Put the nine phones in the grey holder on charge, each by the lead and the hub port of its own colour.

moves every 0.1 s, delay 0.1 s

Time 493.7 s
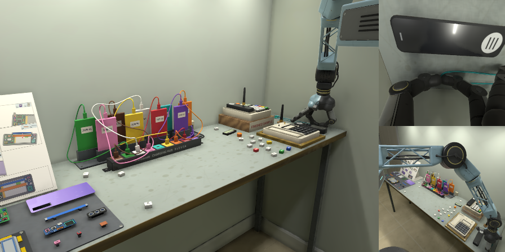C517 R666604586510598518429495570000t500488658i530624657m500507661r470624658e629450502

Rr500493506
Ri500492506r500492506
Rt500509495i500492506r500492506
Ri500492506r500492506
R500502500i500492506r500492505
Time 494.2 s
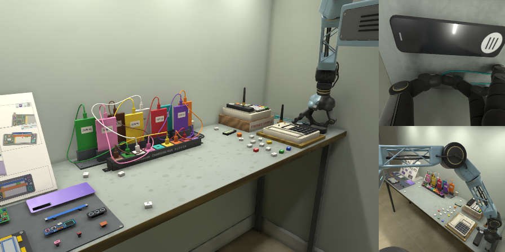C517 R666604586510598518429494570000t500488658i530616664m500507661r470613666e629450502

R500499500r500494504
R501494500r500497502
R501486499r500497502
R498475500r500498501
R495462502t500508495i500498501m500487491r500499500e489472497
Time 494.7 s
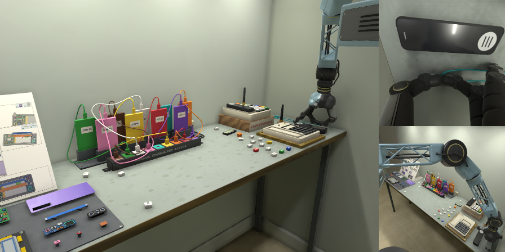C517 R666600586509598518429494570000t500489658i530609670m500507661r470605672e629447502

R493454505t500507496m500488493e485467494
R490448510t500506497m500489494r500498501e484467493
R486447514499500500500t500507496i500497501m500488493r500496502e484471493
R483448518t500508495i500496502m500487491r500495502e482476492
R480451520t500509494i500495503m500485490
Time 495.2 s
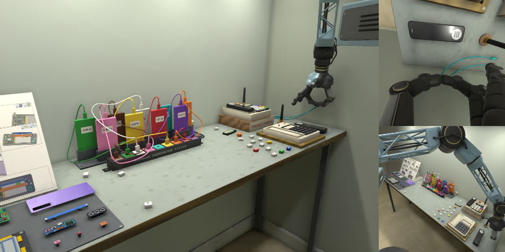C517 R661575591510598518428494570000t500488658i530605672m500507661r470601674e623430499

R478452522i500494503r500496501
R478453524t500508495m500486491r500495502
R476454525t500505497m500491494
R475456526i500497501m500491495
R474457526i500497501m500492495e490499498
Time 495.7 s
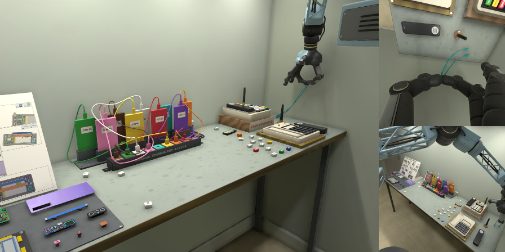C517 R649550603510598517429495570000t500488658i530598675m500507661r470595676e615422496

R477456521i500497501m500491495e491496497
R483453512m500492495e493486494
R495453497e495472489
R509459481e497459484
R516468473e499458483
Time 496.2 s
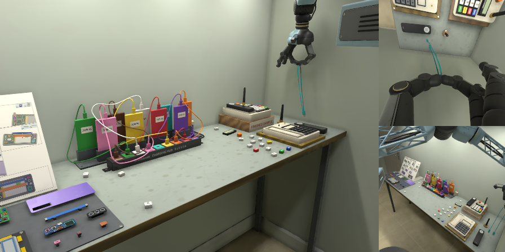C517 R641526608510598518429495570000t500488658i530595676m500507661r470594676e611416492

R516477475e501466485
R511486482e501479490
Rm500491494
Rm500492495
hold
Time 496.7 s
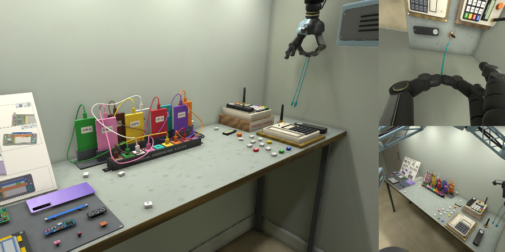C517 R647518599510598518428495570000t500488658i530595676m500507661r470594676e611401486

R500500500
hold
hold
hold
hold
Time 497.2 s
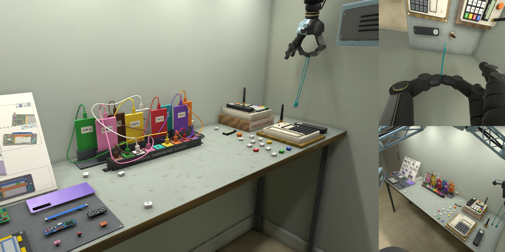C517 R647518599510598517429495570000t500488658i530595676m500507661r470594676e611401486

hold
hold
hold
R502498486
R504497471
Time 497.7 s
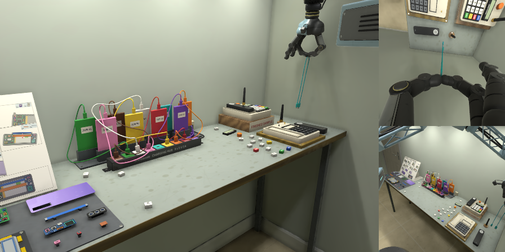C517 R647518599510598517429495570000t500488658i530595676m500507661r470594676e611401486

R501495457
R495495450e489463473
R485496449m500491495e483465470
R475496450499500500500t500506497m500490494e480469470
R466497453t500507496m500488493e478474471
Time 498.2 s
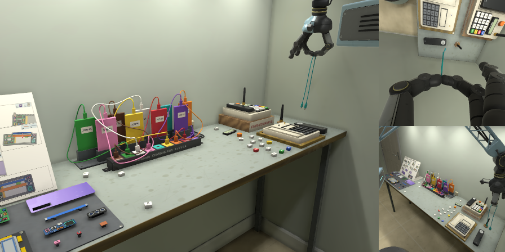C517 R644516576510598518428494570000t500488658i530595676m500507661r470594676e607384474

R462498456498501501500m500487492e477478472
R459499459497501501500t500509495m500486491e477482473
R457499461497501502500t500510494m500484489e478485474
R456499463497501502500t500509495m500486491
R456499464497501502500t500508495m500487491
